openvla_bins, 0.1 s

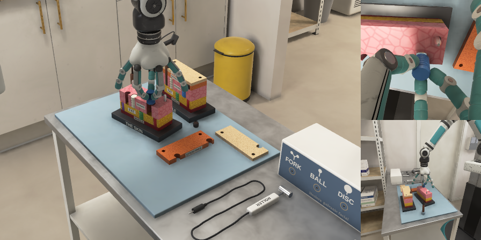R -79 -74 1321, -1 83 55, -5 55 -83, 20, tips 0 -17 146, 89 -29 145, 11 15 146, -10 14 147, -89 -29 145. Base. Camera 793, 0 -84 -54

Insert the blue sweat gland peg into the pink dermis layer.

128 131 130 128 128 128 7 128 128 128 128 128 128 128 128 128 128 128 128 128 128 128 128 128 128
